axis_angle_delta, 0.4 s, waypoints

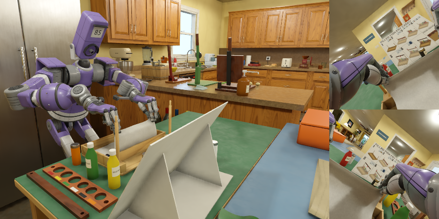R 725 -269 131, 50 1 -87, 87 1 50, 0, tips 14 41 126, 25 49 125, 7 51 127, -10 43 56. L 723 -59 127, 50 0 -87, -87 -1 -50, 0, tips 15 -41 126, 24 -50 125, 8 -49 127, -10 -43 56. Base. Camera 1345 -764 424, -60 76 -26, 79 62 1

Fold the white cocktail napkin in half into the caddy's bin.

right position: 0.0 0.0 -1.2; rotation: -0.08 -1.00 -0.01 0.1; thumb: 0.2 1.7 -0.6; index: -0.3 -0.8 -0.3; middle: -0.2 -1.0 -0.5; ring: 0.0 -0.1 0.0
left position: 0.0 0.1 -1.3; thumb: 0.1 -1.7 -0.6; index: -0.2 0.8 -0.3; middle: -0.2 0.9 -0.5; ring: 0.0 0.1 0.0
base: 0.0 0.0 0.0
